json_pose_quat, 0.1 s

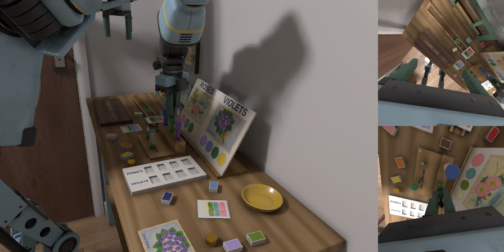R 386 -348 124, 0 0 -100, 100 -3 0, 13. L 499 14 321, 0 0 -100, 0 -100 0, 110. Base. Camera -281 -859 443, 76 50 -41, 57 -82 4
{"right": {"position": [0.386, -0.348, 0.124], "rotation": [0.001, 0.718, 0.696, 0.002], "gripper": 0.013}, "left": {"position": [0.499, 0.014, 0.321], "rotation": [0.000, 1.000, 0.001, 0.000], "gripper": 0.110}, "base": [0.000, 0.000, 0.000]}

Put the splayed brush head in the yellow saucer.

{"right": {"position": [0.386, -0.348, 0.132], "rotation": [0.000, 0.656, 0.755, 0.001], "gripper": 0.000}, "left": {"position": [0.498, 0.014, 0.321]}}
